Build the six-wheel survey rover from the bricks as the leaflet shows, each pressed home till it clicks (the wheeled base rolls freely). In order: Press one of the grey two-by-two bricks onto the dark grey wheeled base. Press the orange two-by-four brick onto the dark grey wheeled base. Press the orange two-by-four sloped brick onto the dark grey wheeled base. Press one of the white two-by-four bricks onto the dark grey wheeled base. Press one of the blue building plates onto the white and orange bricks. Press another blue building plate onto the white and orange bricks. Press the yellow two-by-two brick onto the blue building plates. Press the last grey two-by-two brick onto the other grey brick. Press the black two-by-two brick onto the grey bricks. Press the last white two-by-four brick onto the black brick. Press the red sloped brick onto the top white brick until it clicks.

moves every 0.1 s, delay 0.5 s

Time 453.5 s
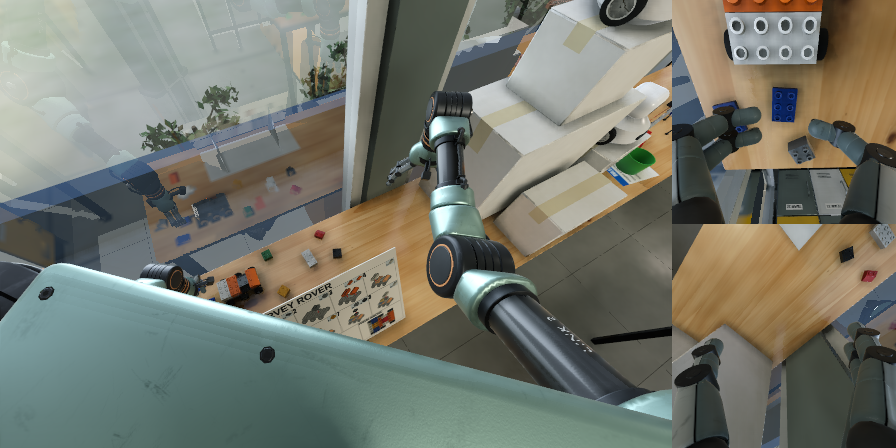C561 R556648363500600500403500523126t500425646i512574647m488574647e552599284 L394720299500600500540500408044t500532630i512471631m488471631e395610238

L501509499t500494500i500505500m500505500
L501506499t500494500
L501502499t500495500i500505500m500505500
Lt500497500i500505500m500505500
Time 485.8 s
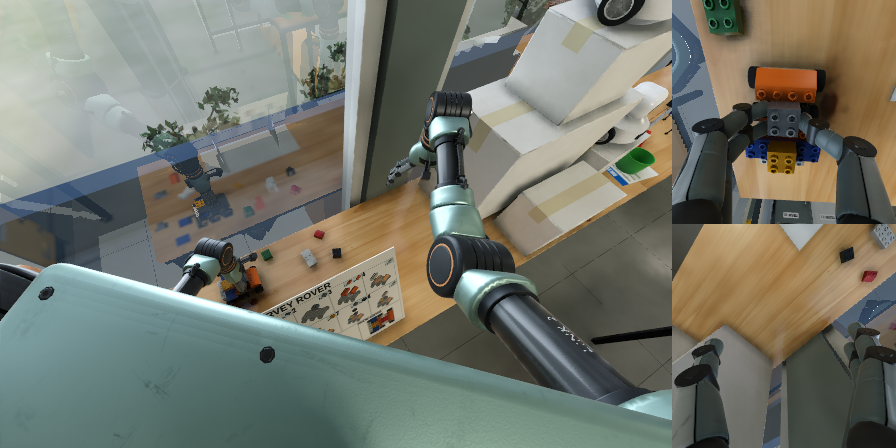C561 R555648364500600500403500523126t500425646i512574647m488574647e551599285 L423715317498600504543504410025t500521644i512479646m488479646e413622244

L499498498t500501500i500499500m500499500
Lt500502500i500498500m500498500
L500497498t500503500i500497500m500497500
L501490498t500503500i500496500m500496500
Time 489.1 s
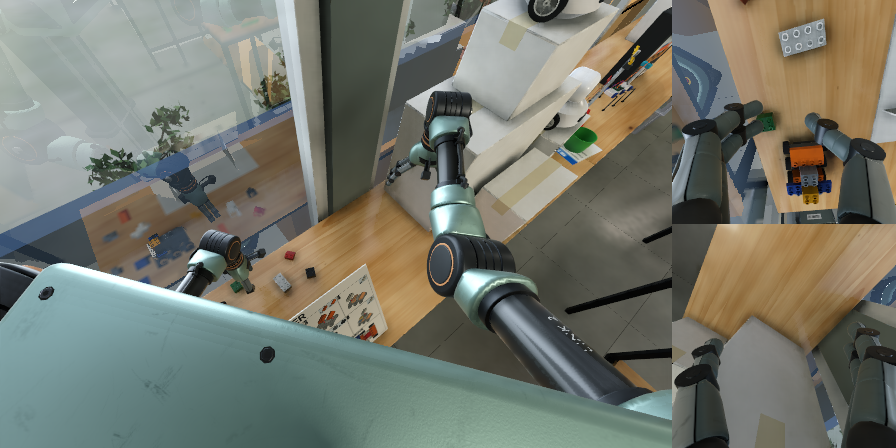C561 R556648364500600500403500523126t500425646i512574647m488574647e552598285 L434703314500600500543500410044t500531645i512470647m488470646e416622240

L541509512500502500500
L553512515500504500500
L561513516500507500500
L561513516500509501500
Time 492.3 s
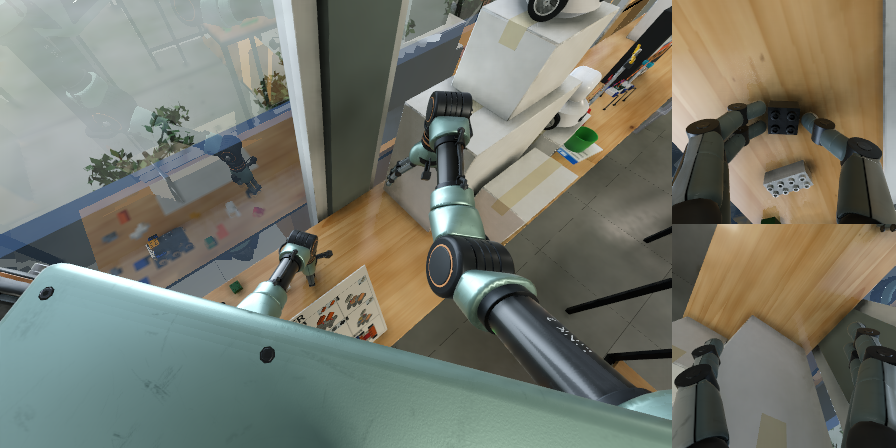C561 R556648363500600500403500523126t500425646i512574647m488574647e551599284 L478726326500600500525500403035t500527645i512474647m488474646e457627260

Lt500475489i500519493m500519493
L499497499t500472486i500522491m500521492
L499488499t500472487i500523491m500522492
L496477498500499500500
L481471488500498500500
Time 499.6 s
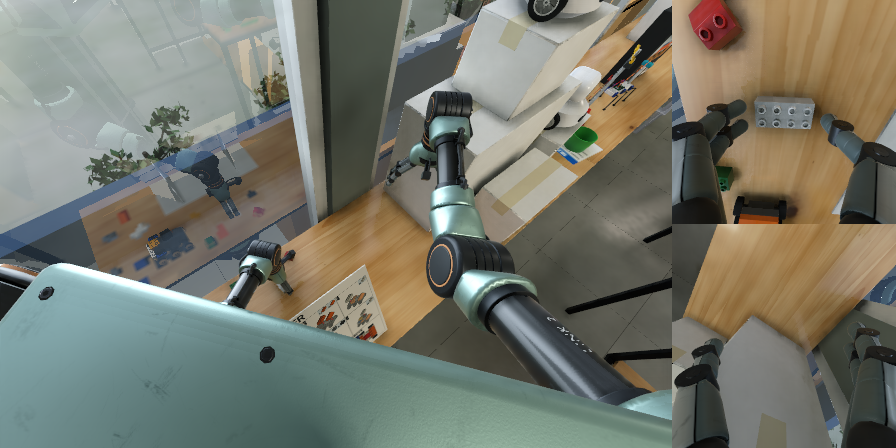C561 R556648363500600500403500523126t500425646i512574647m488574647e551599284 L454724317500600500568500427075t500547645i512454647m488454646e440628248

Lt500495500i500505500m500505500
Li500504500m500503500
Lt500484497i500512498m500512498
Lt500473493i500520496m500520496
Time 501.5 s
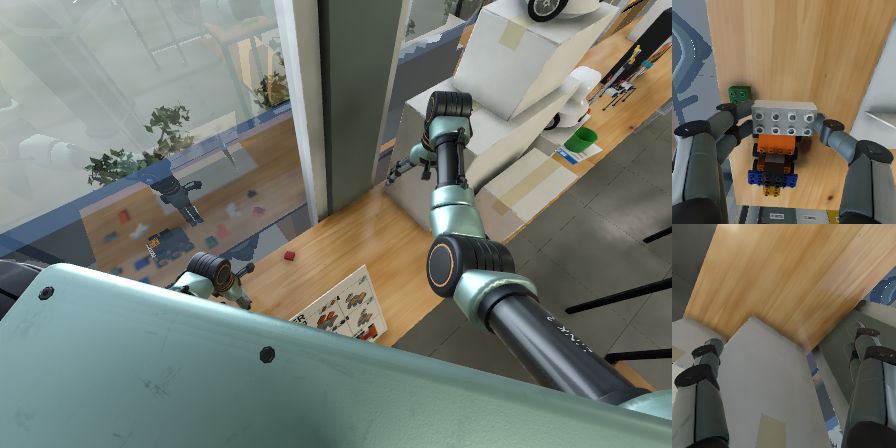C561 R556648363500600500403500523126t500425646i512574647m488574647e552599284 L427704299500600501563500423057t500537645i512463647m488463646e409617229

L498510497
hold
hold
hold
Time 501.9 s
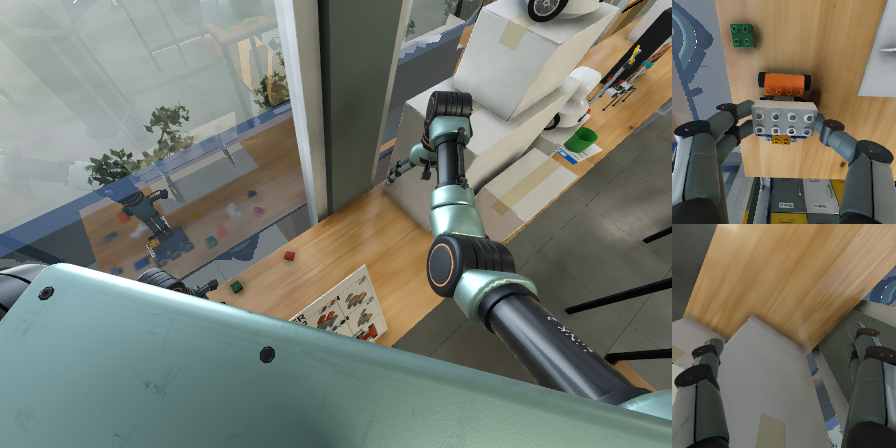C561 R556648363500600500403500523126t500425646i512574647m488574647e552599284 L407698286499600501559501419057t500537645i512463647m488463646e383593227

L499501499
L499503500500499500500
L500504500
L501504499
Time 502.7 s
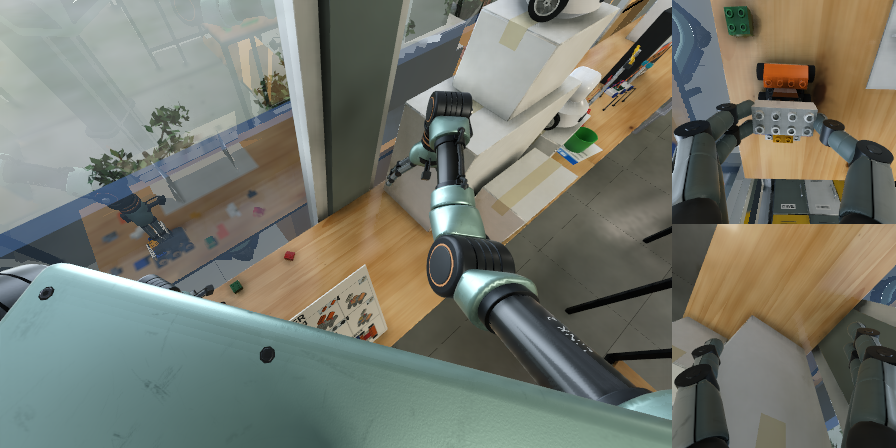C561 R556648363500600500403500523126t500425646i512574647m488574647e552599284 L406702285499600501558501419057t500537645i512463647m488463646e383593226

L500509498
L500509498
L499508498
hold
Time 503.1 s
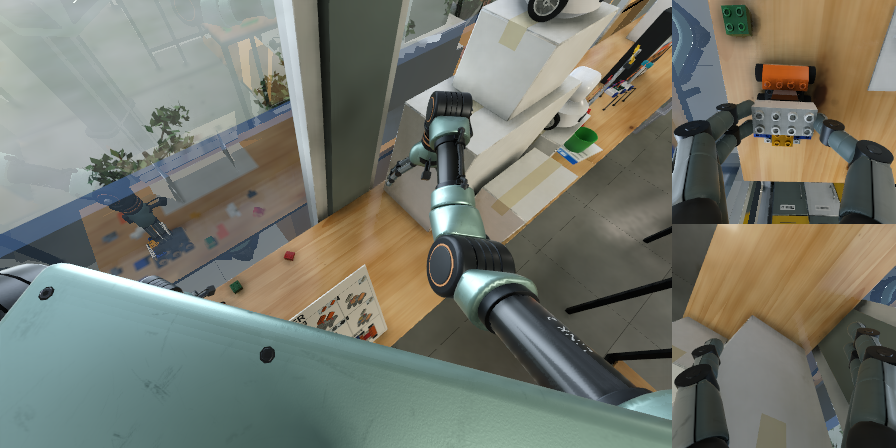C561 R556648363500600500403500523126t500425646i512574647m488574647e552599284 L406704285499600501558501419057t500537645i512463646m488463646e384596226

hold
hold
L497505497
L498502497t500477495i500519497m500519497
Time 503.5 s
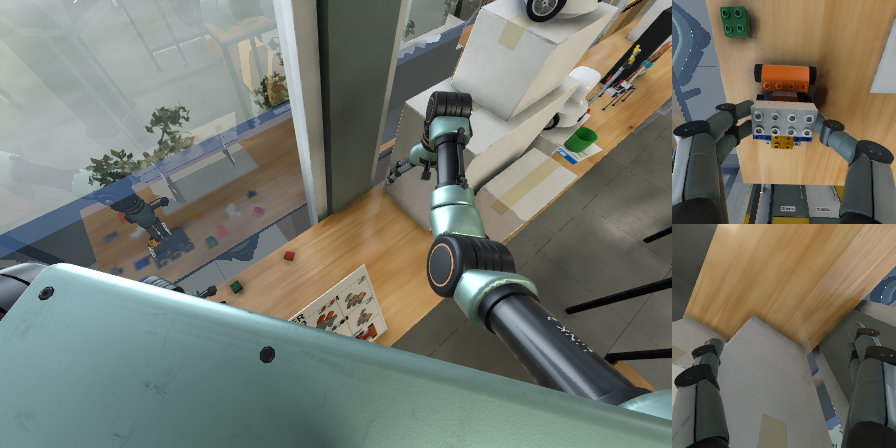C561 R555648363500600500403500523126t500425646i512574647m488574647e551599285 L406705285499600501558501419057t500537645i512463646m488463646e385597226

L498500498t500492499i500507500m500507500
L499499498t500501500i500499500m500499500
L500498498t500502500i500498500m500498500
L500496499t500502500i500497500m500497500
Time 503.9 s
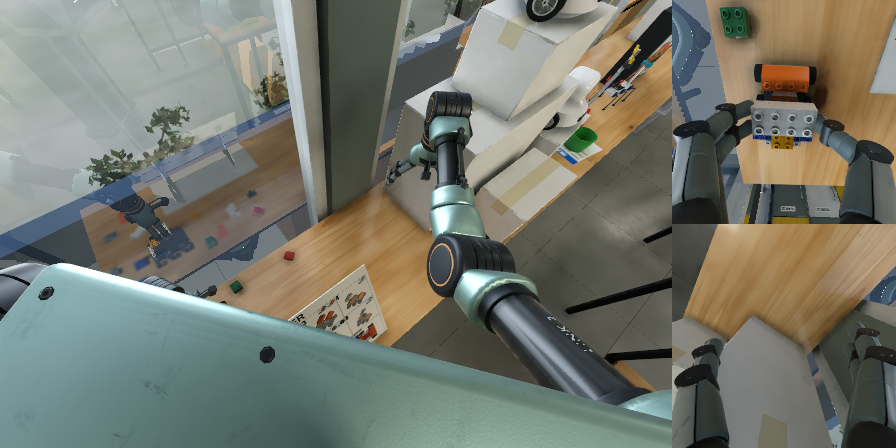C561 R555648363500600500403500523126t500425646i512574647m488574647e551599285 L406705286499600501558501419057t500537645i512463646m488463646e385597226

L500487499t500503500i500496500m500496500
L503476501t500500501i500504500m500504500
L513468512500497500500
L524468524500492500500t500499500
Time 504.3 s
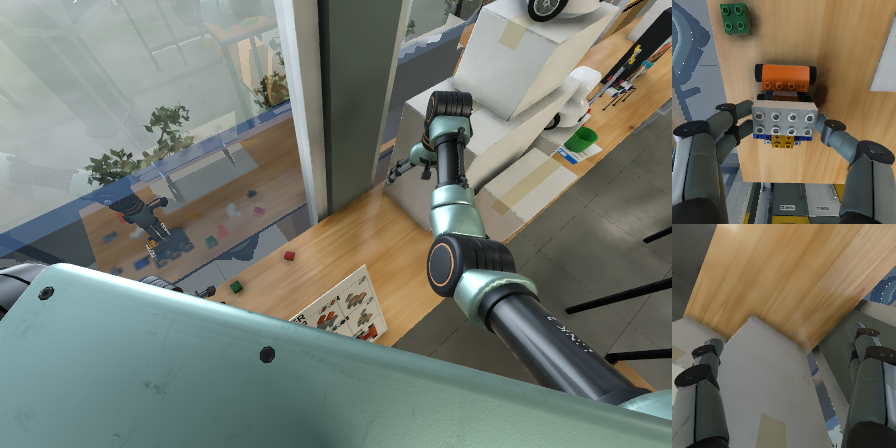C561 R556648363500600500403500523126t500425646i512574647m488574647e552599284 L406704285499600501558501419059t500539645i512462647m488462647e385596225

L533485534500488500500i500505500m500505500
L536505538500486500500i500505500m500505500
L542517542500483500500t500491499i500506499m500506499
L543519543500482500500t500499500i500501500m500501500
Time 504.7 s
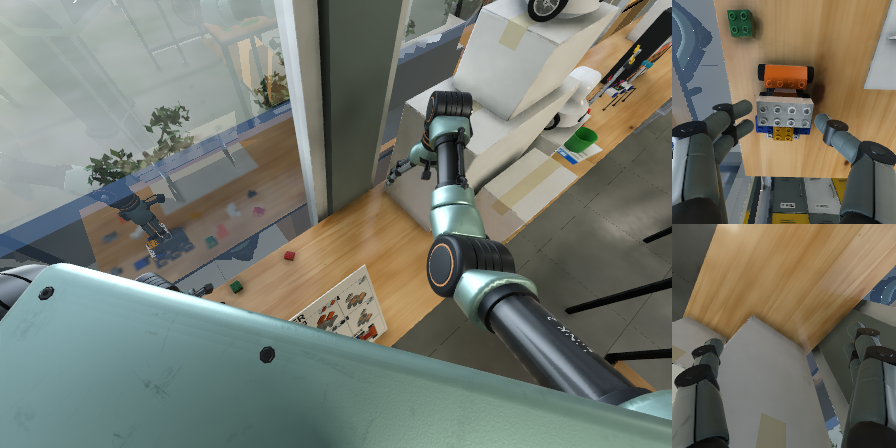C561 R556648363500600500403500523126t500425646i512574647m488574647e552599284 L406698285499600501559501419063t500541645i512461647m488461647e381592227

L545521545500482500500t500495500i500501500m500501500
L545521547500481500500t500495500i500504500m500504500
L545521547500481500500t500484497i500512498m500512498
L545521546500481500500t500498500i500500501m500499500
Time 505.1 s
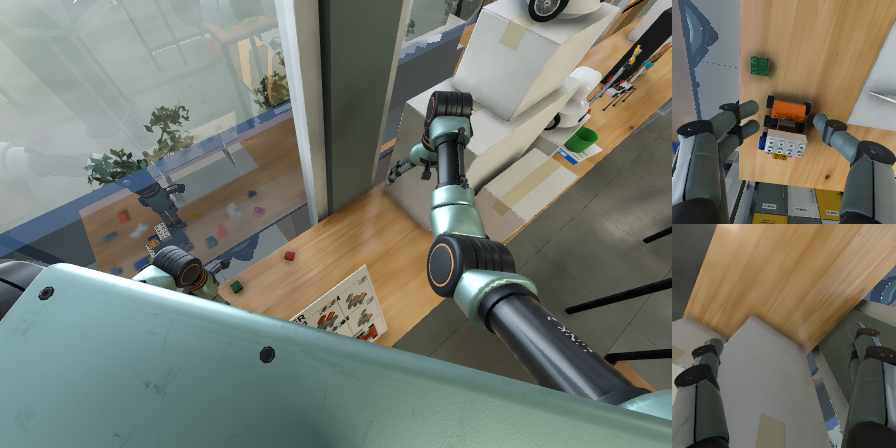C561 R556648363500600500403500523126t500425646i512574647m488574647e552599284 L419695300500600501572501431056t500540645i512467647m488467647e389602230

L544522546501482500500i500497501m500497501
L542522544501482500500t500506502
L534520535501485500500
L520517519501490500500m500499500
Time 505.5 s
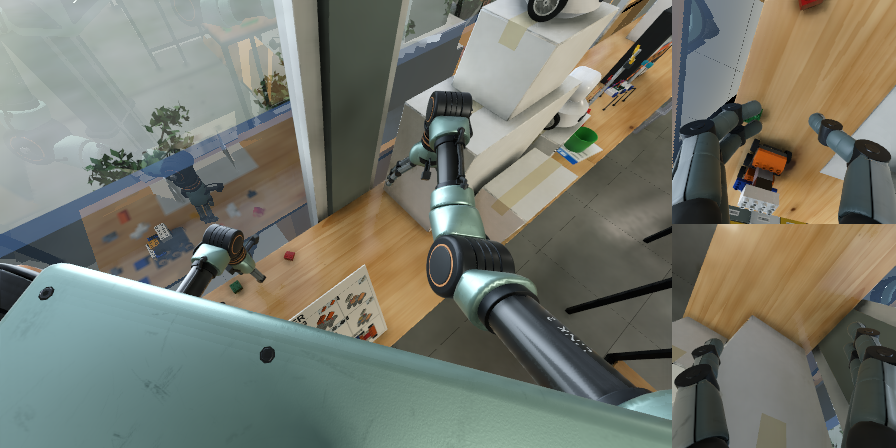C561 R556648363500600500403500523126t500425646i512574647m488574647e551599284 L437703319500600500588500452046t500534645i512470646m488470646e417623242

L509512507501494500500
hold
hold
hold
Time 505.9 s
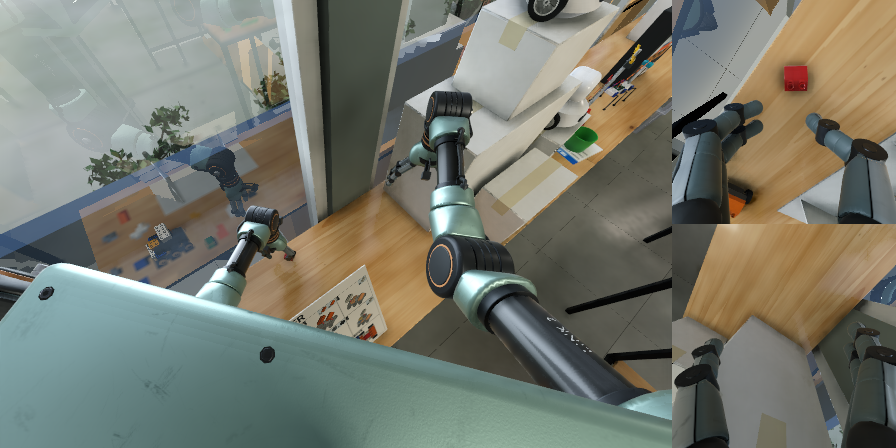C561 R556648363500600500403500523126t500425646i512574647m488574647e551599284 L454713338500600499597499476045t500532645i512470647m488470647e438627262

L500504499500502500500
L500510499500503500500
L500515499
L500516499500501500500t500496500i500505500m500505500
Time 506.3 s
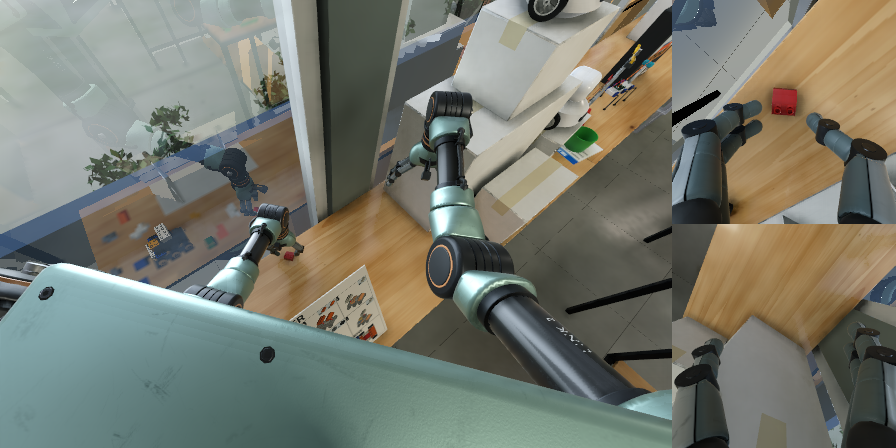C561 R556648363500600500403500523126t500425646i512574647m488574647e551599283 L458717342500600500599500483046t500533646i512469647m488469647e444626270

L500514499t500495500i500506500
L500510499t500495500m500505500
Lt500495500i500506500m500506500
Lt500495500i500506500m500505500
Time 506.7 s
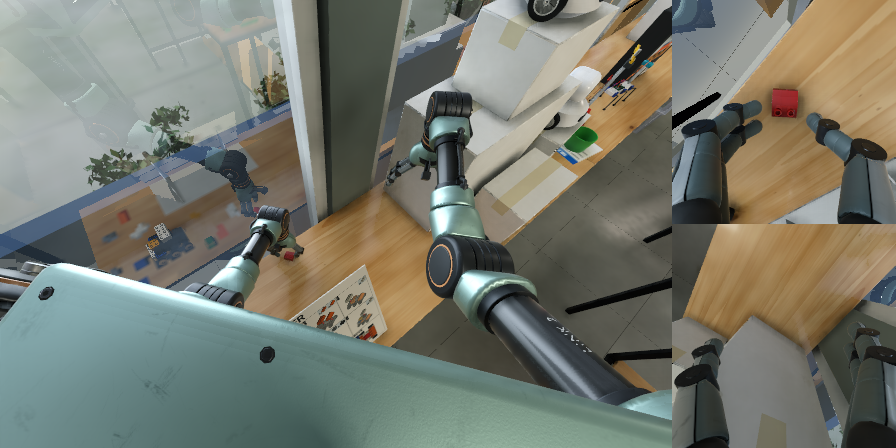C561 R556648363500600500403500523126t500425646i512574647m488574647e551599284 L458719342500600500598500481046t500533646i512469647m488469647e444625271

L501499499t500495500i500506500m500505500
Lt500495500i500506500m500506500
Lt500500499i500501500
Lt500494498i500505498m500504498
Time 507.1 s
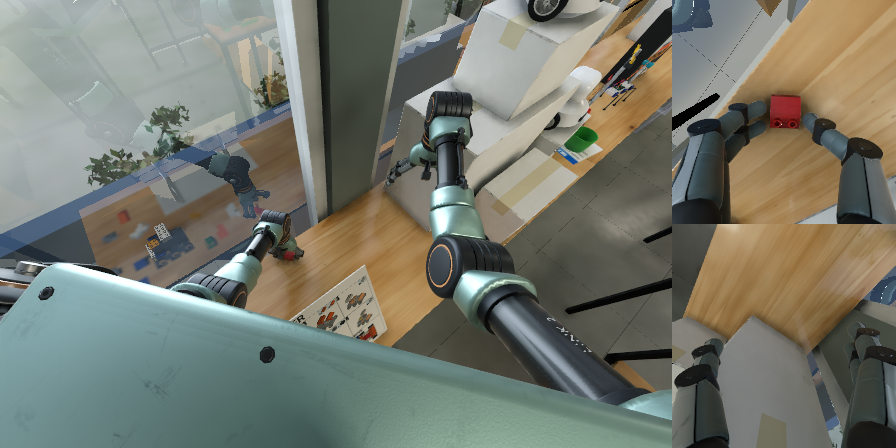C561 R556648363500600500403500523126t500425646i512574647m488574647e551599283 L458725342500600500598500480038t500529646i512474647m488473647e446624275

Lt500484494i500513495m500511496
Lt500474489i500519492m500517493
L500497499t500473488i500520492m500519493
L500487499
L497477497t500477491i500519493m500518494
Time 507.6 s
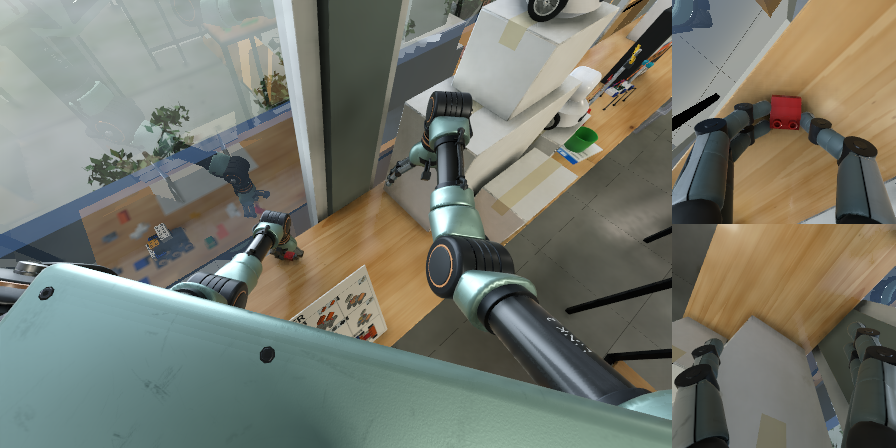C561 R556648363500600500403500523126t500425646i512574647m488574647e551599284 L458726342500600500598500480029t500525646i512479647m488479647e446624276

L487470485500503500500t500482494i500515495m500514495
L476469473500506500500t500480492i500517494m500516494
L466471462500510501500t500477491i500519493m500518494
L461475457500514501500t500474489i500521492m500520493
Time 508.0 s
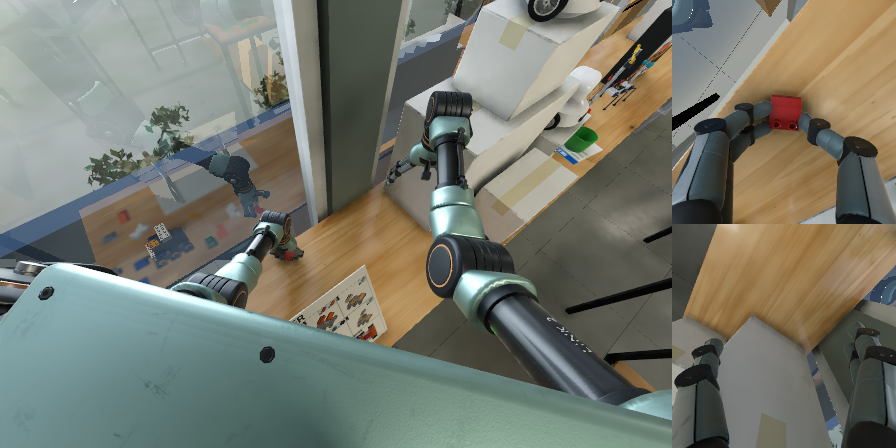C561 R556648363500600500403500523126t500425646i512574647m488574647e551599283 L458726342500600500598500480025t500522645i512480646m488480646e446624275

L457477453500517501500
L456478453500518500500
L454478451500519500500m500520492
L454478451500519500500
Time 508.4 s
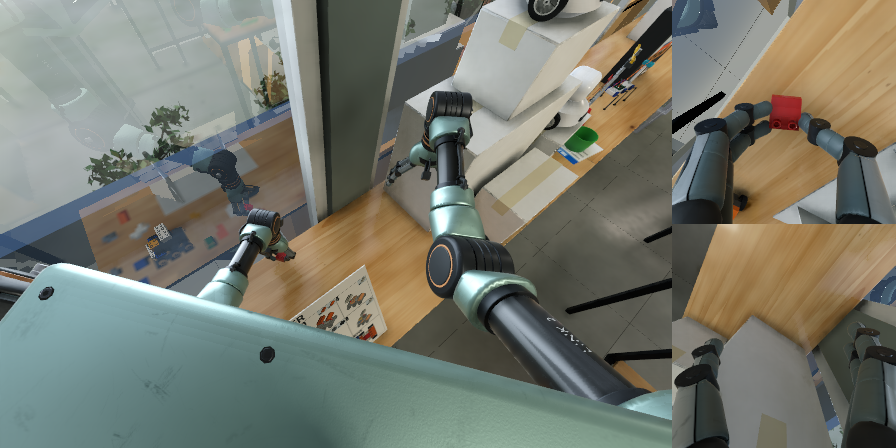C561 R555648363500600500403500523126t500425646i512574647m488574647e551599283 L451714335500600500597500475025t500523645i512480646m488480646e439627263

L455478451500518501500
L456478452500518501500
L459480454500517500500
L459482455500516500500
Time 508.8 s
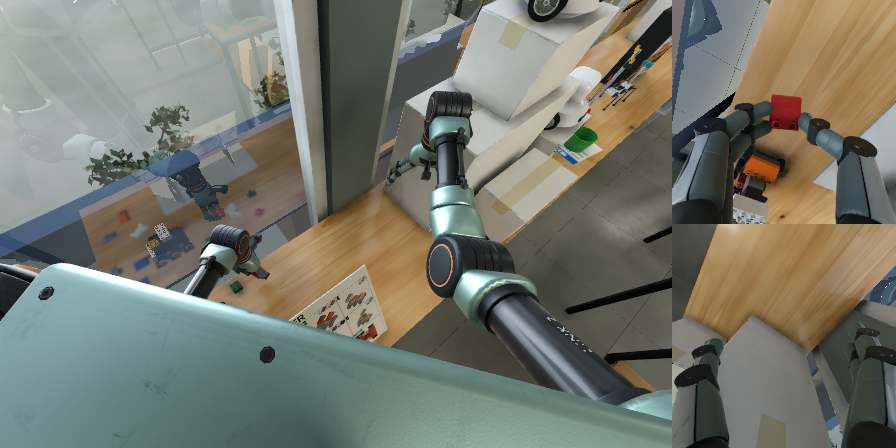C561 R556648363500600500403500523126t500425646i512574647m488574647e551599284 L434704316499600501588501453025t500522645i512480646m488480646e421625243

L468490464500514500500t500476490i500520493m500519493
L481503478499511500500t500478492i500518494m500517494
L492511490500507500500t500482494i500515495m500514495
L499508496
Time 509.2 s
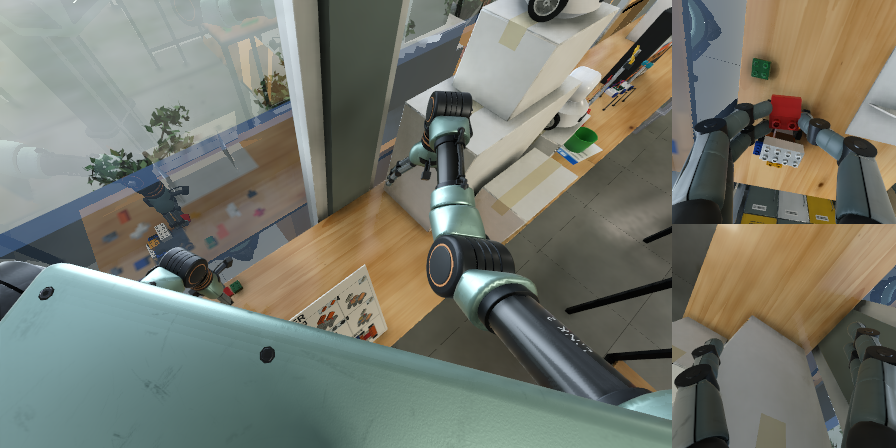C561 R556648363500600500403500523126t500425646i512574647m488574647e552599284 L416696297498600502573502432025t500522645i512480646m488480646e393607230

hold
hold
hold
L499501499500498501500
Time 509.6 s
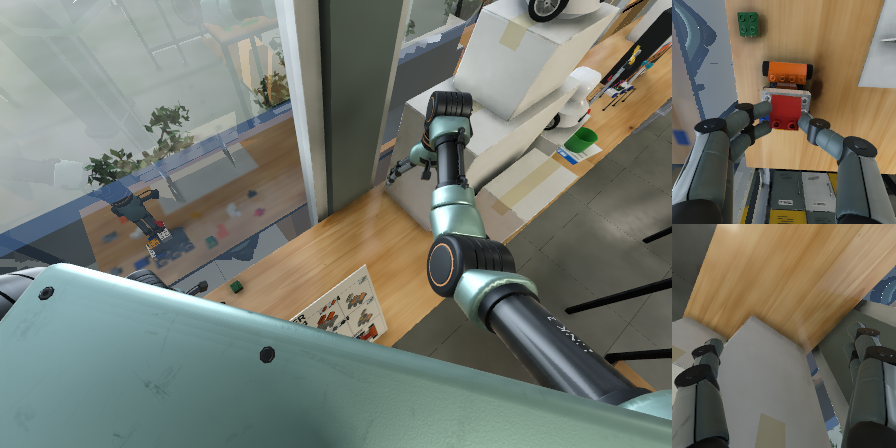C561 R556648363500600500403500523126t500425646i512574647m488574647e552599284 L405694284499600502560502420025t500522645i512480647m488480646e375583232

L499503499500497501500
L500503499
L501503499500499500500
L500503499
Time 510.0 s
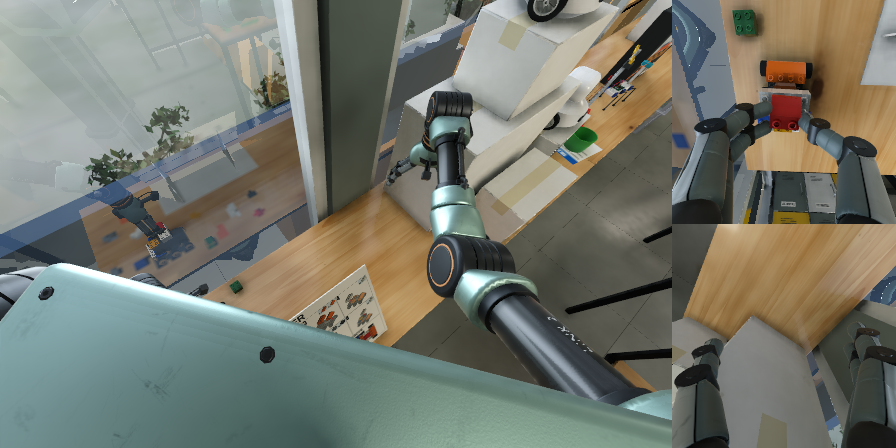C561 R556648363500600500403500523126t500425646i512574647m488574647e552599284 L405695284499600502558502419025t500523645i512480647m488480646e376585230

L500504499
L501505499
L501507499t500481492i500516494
L500509498t500478491i500518493m500517493
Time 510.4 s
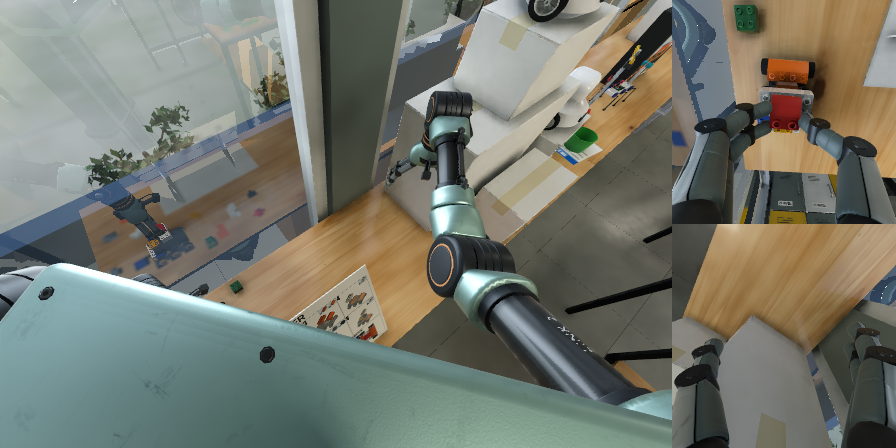C561 R556648363500600500403500523126t500425646i512574647m488574647e552599284 L404697284498600502561503420025t500523645i512480647m488480646e378587229

L499511497t500476490i500520493m500519493
Lt500476490i500521493m500520493
L497510497
hold
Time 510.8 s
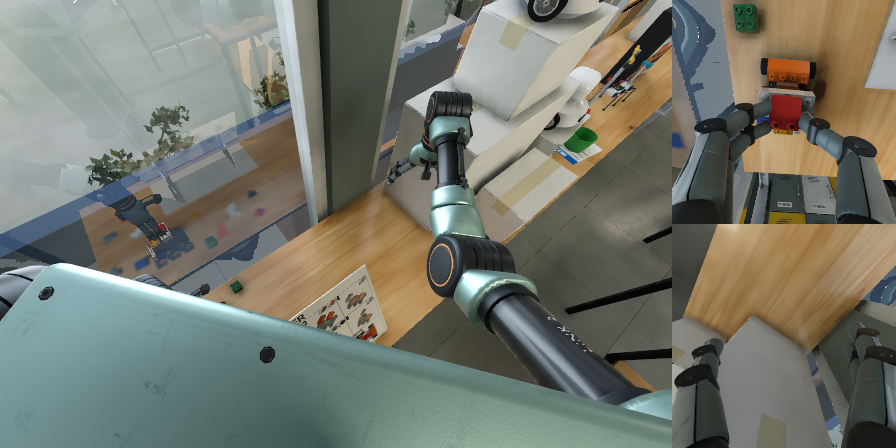C561 R556648363500600500403500523126t500425646i512574647m488574647e552599284 L404698284498600502561503421025t500522645i512480647m488479646e379589228

hold
hold
L496505497
L496502497
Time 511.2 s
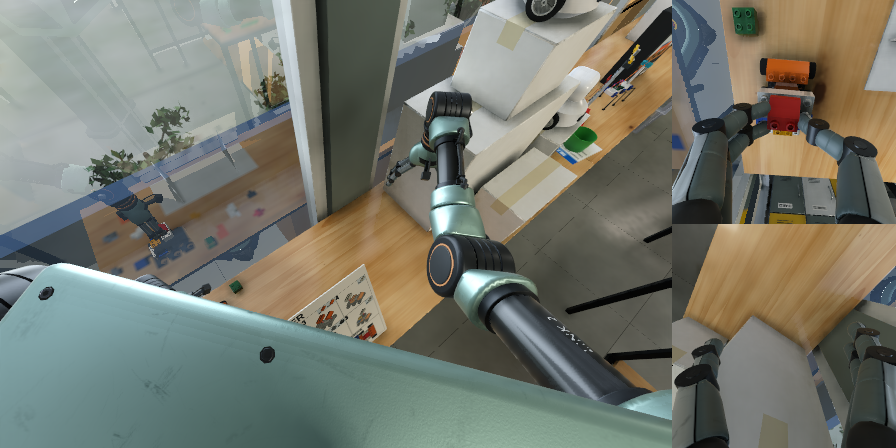C561 R555648364500600500403500523126t500425646i512574647m488574647e551599285 L404699285498600503561503421024t500521644i512479646m488479646e379590228

L497499498
L499497498
L500495499
L501494499t500478491i500519493m500518494
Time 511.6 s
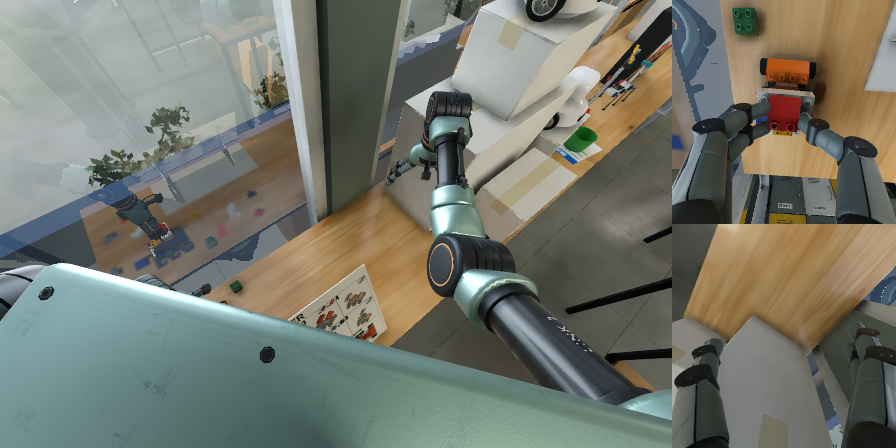C561 R555648364500600500403500523126t500425646i512574647m488574647e551599285 L404699285498600503561503421024t500520644i512479646m488479646e379590228

L501494498t500483494i500515495m500514496
L501495498
hold
hold
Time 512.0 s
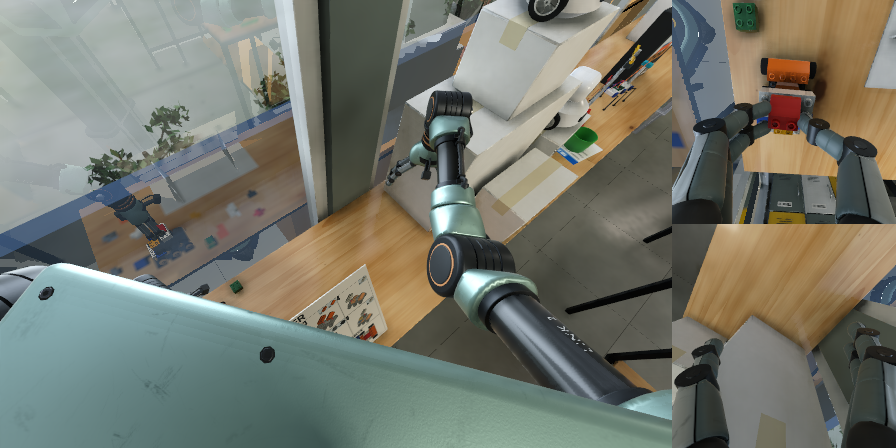C561 R556648363500600500403500523126t500425646i512574647m488574647e552599284 L404698284498600502561503421025t500521644i512479647m488479646e379588228

L500499499
hold
hold
L502499499501499501500
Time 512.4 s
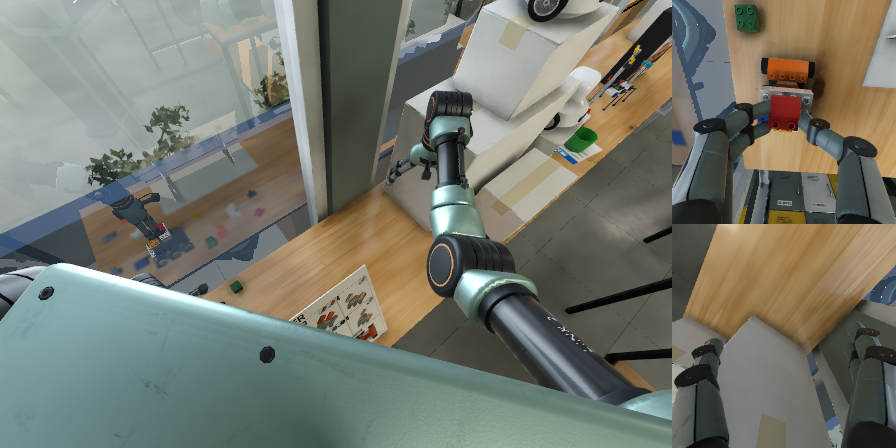C561 R556648363500600500403500523126t500425646i512574647m488574647e552599284 L404696284498600502561503421025t500522644i512479647m488479646e377586229

L503500499
L503502499501499501500
L501503499
L501504499
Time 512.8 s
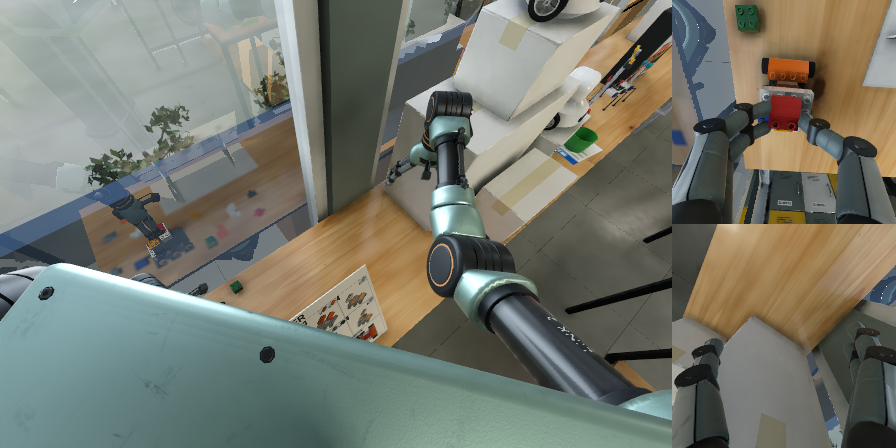C561 R556648363500600500403500523126t500425646i512574647m488574647e552599284 L404696284498600502561503421025t500522645i512479647m488479646e377586229

L500504499
L500505498
L501506498
L500509498t500480492i500517494m500516494
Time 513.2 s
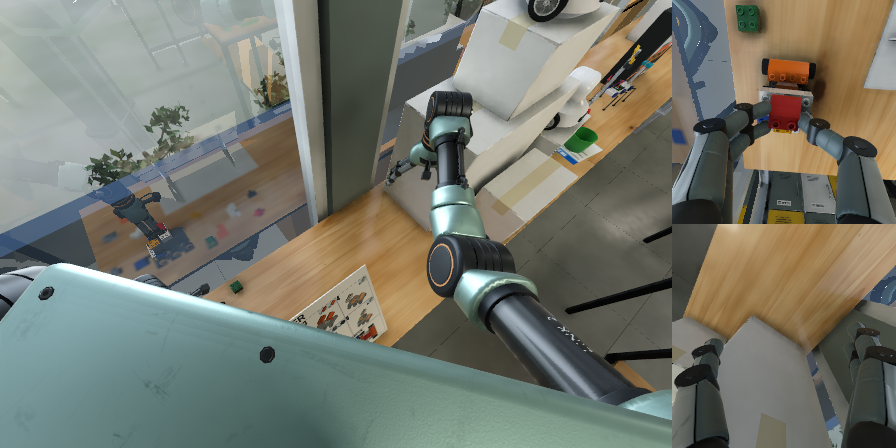C561 R556648363500600500403500523126t500425646i512574647m488574647e552599284 L405697284497600503562504422025t500522645i512479647m488479646e378587228

L499510498t500478491i500519493m500518494
L498510497t500476490i500522492m500521493
Lm500521493
hold
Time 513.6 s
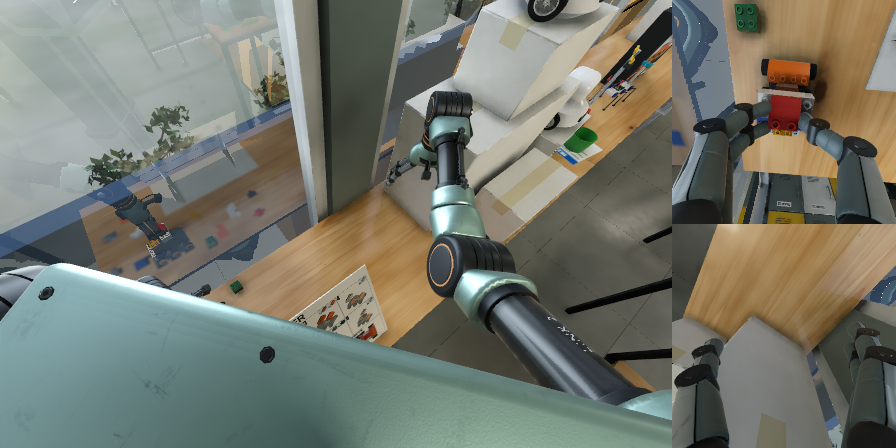C561 R556648363500600500403500523126t500425646i512574647m488574647e552599284 L405698284497600503562504421025t500521644i512479647m488479646e380589227

hold
hold
hold
L497505497
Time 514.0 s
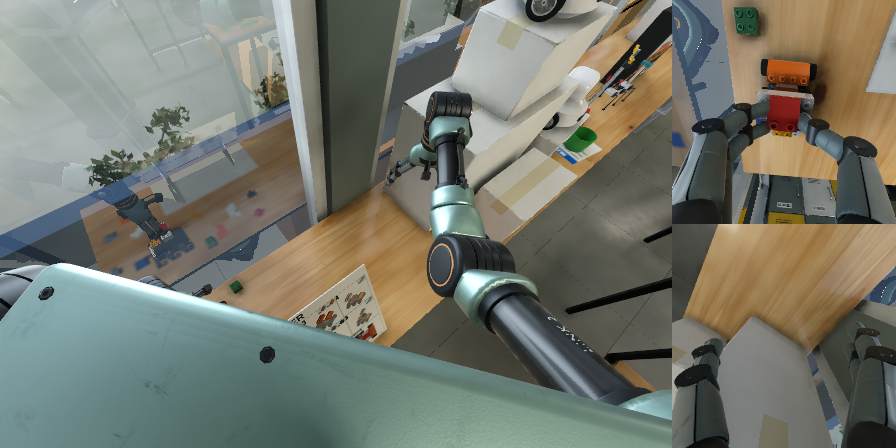C561 R555648364500600500403500523126t500425646i512574647m488574647e551599285 L405699285497600504562505421024t500520643i512479646m488478646e380591227

L497501497
L497499498
L499496498
L500495498
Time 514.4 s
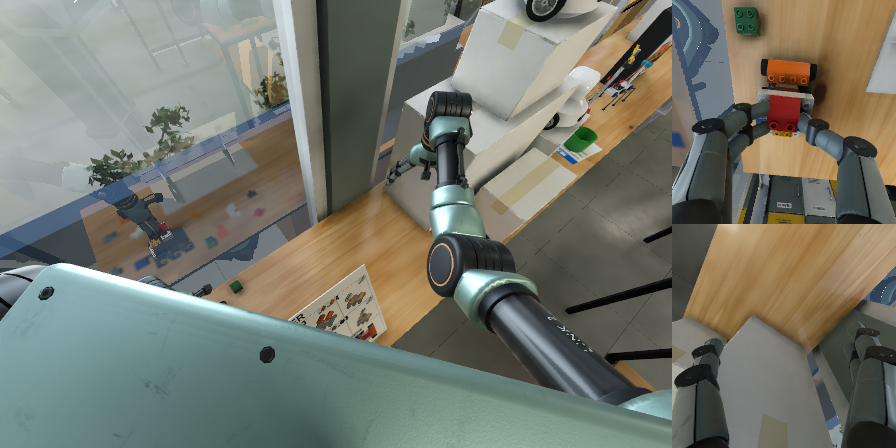C561 R555648364500600500403500523126t500425646i512574647m488574647e551599285 L405699285497600504562505422024t500520643i512479646m488478646e380591227

L501494498t500478491i500519494m500518494
L501494499t500483494i500515496m500514496
L501495499
L501497499i500515495
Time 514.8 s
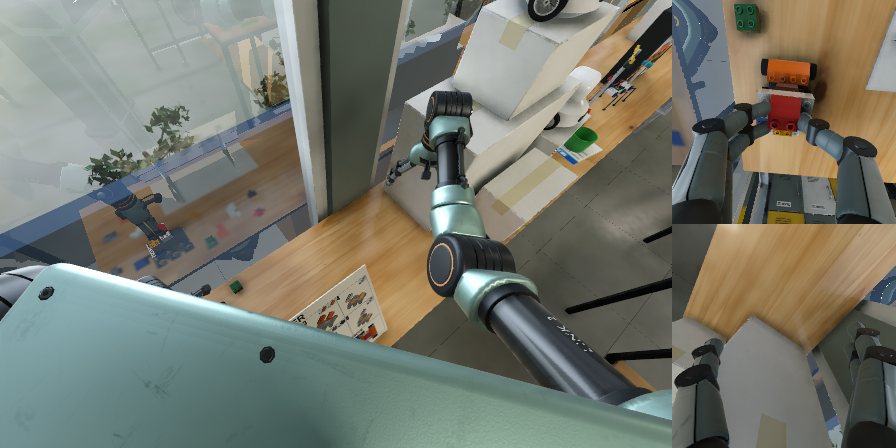C561 R556648363500600500403500523126t500425646i512574647m488574647e552599284 L405698284497600503562504422025t500521644i512479646m488479646e380589227

hold
hold
hold
hold
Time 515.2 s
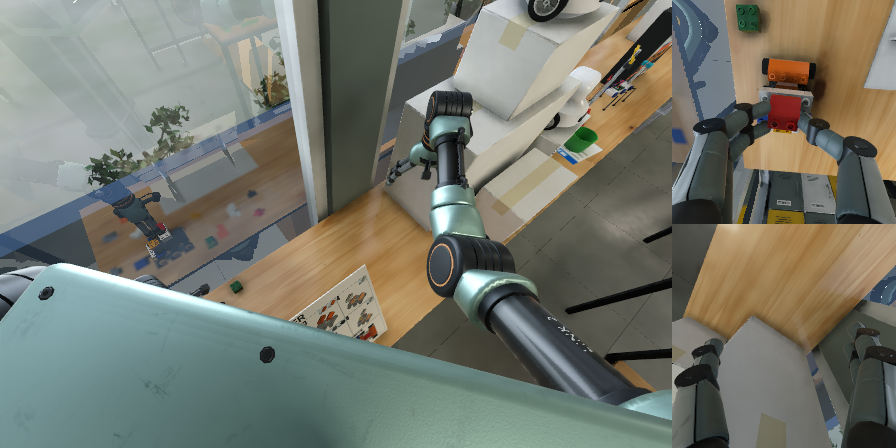C561 R556648363500600500403500523126t500425646i512574647m488574647e552599284 L405696284497600503562504422025t500521644i512479647m488479646e378587228

hold
L501499498
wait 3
L500500499500499500500
L500501499
L500502499
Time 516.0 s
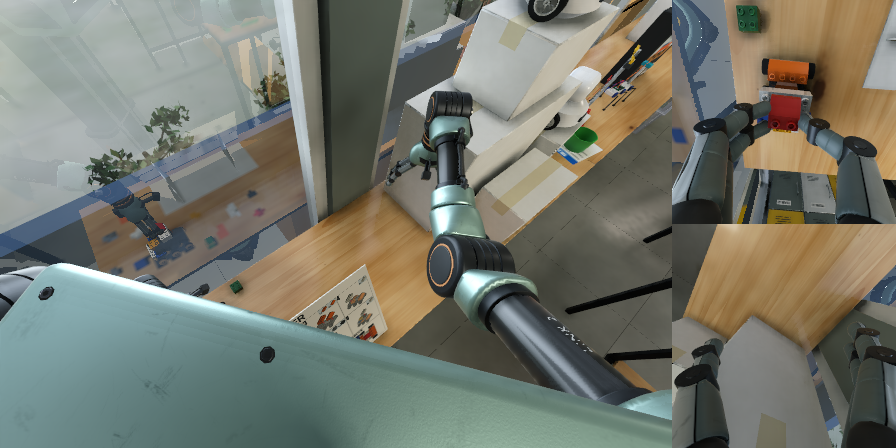C561 R556648363500600500403500523126t500425646i512574647m488574647e552599284 L405696284497600503562504422025t500522644i512479647m488479647e378587228

L501503499501500500500
L501503499
L501504499
L500505499
L500506498
L500508498t500480492i500517494m500516494
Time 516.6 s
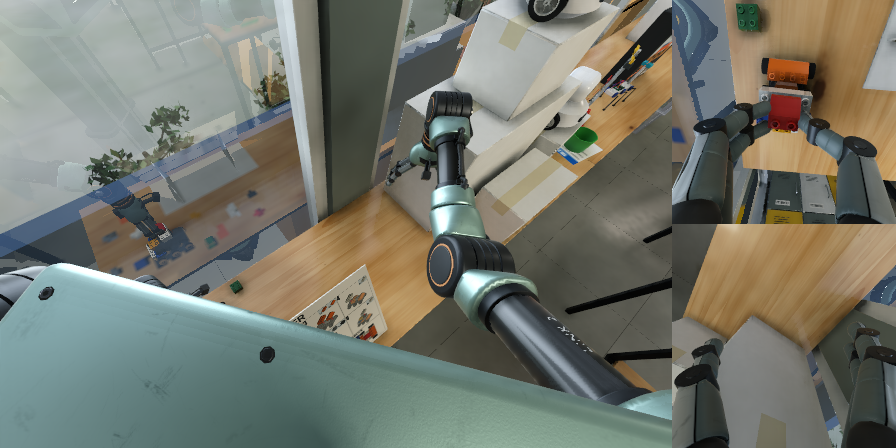C561 R556648363500600500403500523126t500425646i512574647m488574647e552599284 L405697283497600503563504422025t500522644i512479647m488479647e378587227

L499510498t500478491i500519493m500518494
L498510497t500476490i500522492m500521492
hold
hold
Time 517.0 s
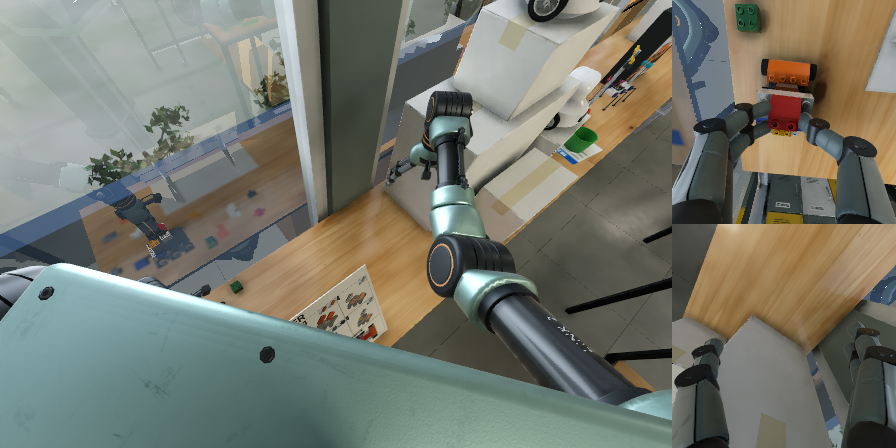C561 R556648363500600500403500523126t500425646i512574647m488574647e552599284 L405698284497600504563505422025t500521644i512479647m488479647e380589226

hold
L497505497
L497501497
L497498498
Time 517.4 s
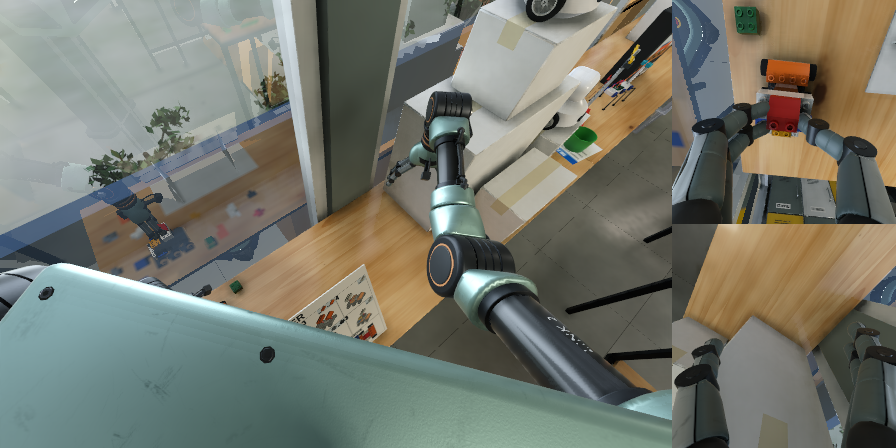C561 R555648363500600500403500523126t500425646i512574647m488574647e551599285 L405699285497600504562505422024t500520644i512479646m488479646e380591226

L499496498
L500495498
L501494498t500481493i500517495m500516495
L501493499t500483494i500515495m500514496
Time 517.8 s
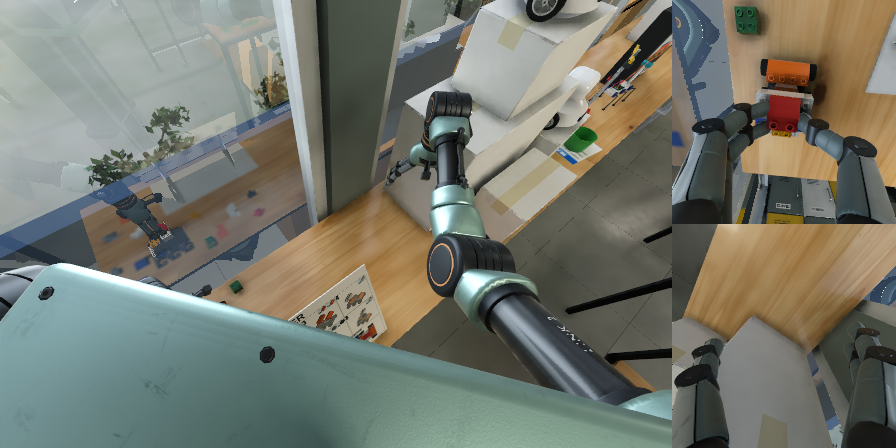C561 R555648363500600500403500523126t500425646i512574647m488574647e551599285 L405699284497600504562505422024t500520644i512479646m488479646e380590226

L501494499
hold
hold
hold
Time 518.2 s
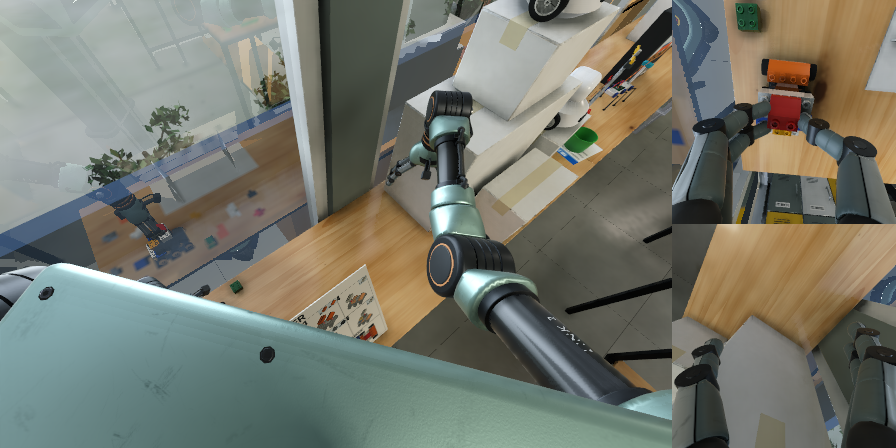C561 R556648363500600500403500523126t500425646i512574647m488574647e552599284 L405698283497600504563505422024t500521644i512479646m488479646e379588226

hold
L500500498
L500502498500499500500
L500503499
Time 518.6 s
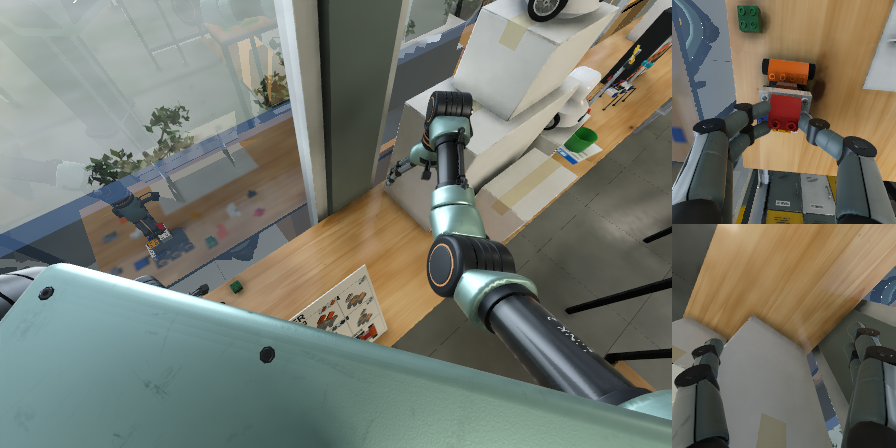C561 R556648363500600500403500523126t500425646i512574647m488574647e552599284 L405696284497600504563505422025t500521644i512479647m488479646e377586228

L501503499
L501503499
L501504499
L500505499
L501506499
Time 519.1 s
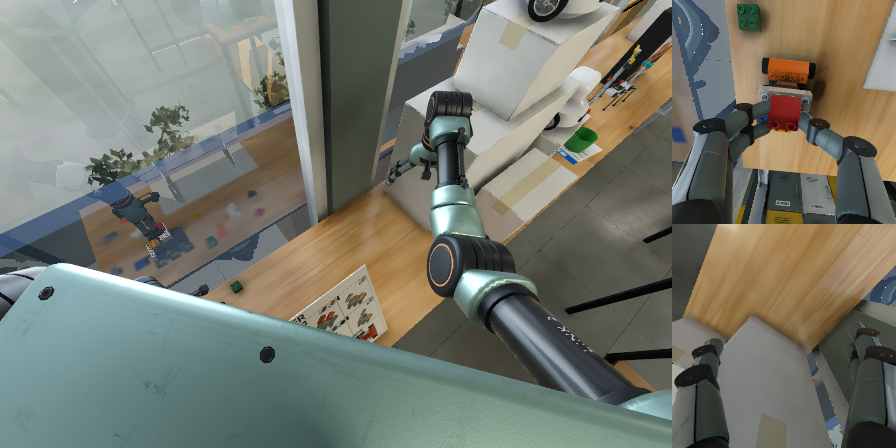C561 R556648363500600500403500523126t500425646i512574647m488574647e552599284 L404697283497600504563505422025t500521644i512479647m488479646e378587228

L500508498t500481493i500516495m500515495
L499509498t500479491i500518494m500517494
L498509498t500477491i500521493m500520493
Lt500477490i500523492m500521492
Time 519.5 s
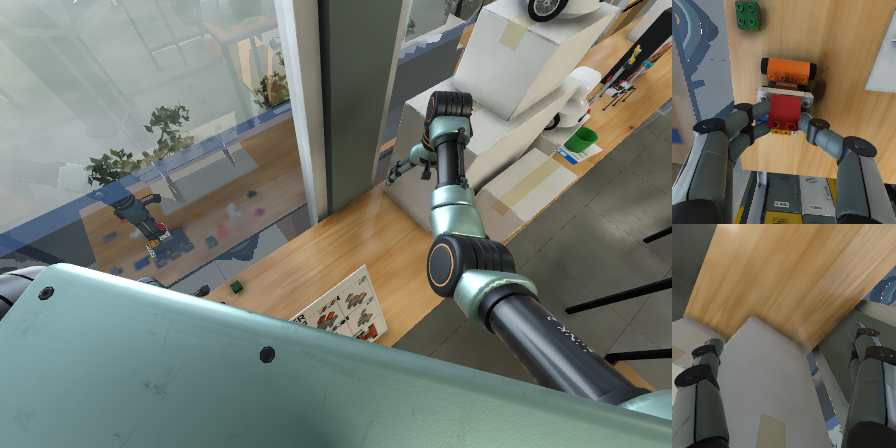C561 R556648363500600500403500523126t500425646i512574647m488574647e552599284 L405698283497600503563504423025t500521644i512479647m488479646e380589226

hold
hold
hold
L497510497
